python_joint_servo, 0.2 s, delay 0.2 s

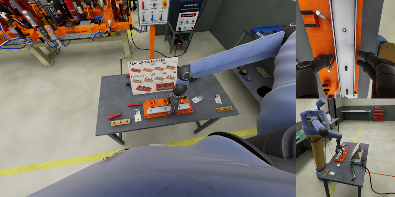R joints 89 50 -125 129 -58 -21 -13, 493 -251 61, 0 6 -100, -100 9 1, 69, tips 0 -46 176, 15 45 178, -15 46 178. Torso joints 862. Base. Head -8 58. Camera 125 -17 843, 52 -7 -85, -14 -99 0
arm.servo_j([1.552, 0.876, -2.178, 2.248, -1.013, -0.371, -0.222])
arm.gripper.move(0.069)
arm.move_thumb(0.000, -0.046, 0.176)
arm.move_index(0.015, 0.045, 0.178)
arm.move_middle(-0.015, 0.046, 0.178)
torso.move(0.862)
base.move(0.000, 0.000, 0.000)
head.move(-0.139, 1.013)

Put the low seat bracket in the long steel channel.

arm.servo_j([1.560, 0.878, -2.175, 2.256, -1.020, -0.365, -0.214])
arm.gripper.move(0.072)
arm.move_thumb(0.000, -0.045, 0.176)
arm.move_index(0.015, 0.043, 0.178)
arm.move_middle(-0.015, 0.044, 0.178)
